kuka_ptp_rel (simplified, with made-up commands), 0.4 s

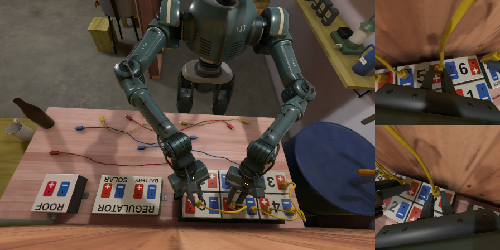R joints 89 23 -89 61 82 -51 10, 706 -90 252, 55 33 -77, 51 -86 0, 16. L joints 81 12 -80 55 62 -56 26, 710 35 219, 58 -23 -78, -37 -93 -1, 18. Torso joints 484. Base. Camera 767 -153 836, -49 4 -87, -2 100 6

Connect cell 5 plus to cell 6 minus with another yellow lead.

R: PTP_REL {A1 -0.72, A2 -1.67, A3 0.21, A4 -2.90, A5 -0.04, A6 0.78, A7 -0.85}
R: GRIP(0.0)
L: PTP_REL {A1 -0.78, A2 -1.40, A3 0.22, A4 -3.36, A5 -0.43, A6 1.83, A7 -0.37}
L: GRIP(0.0)
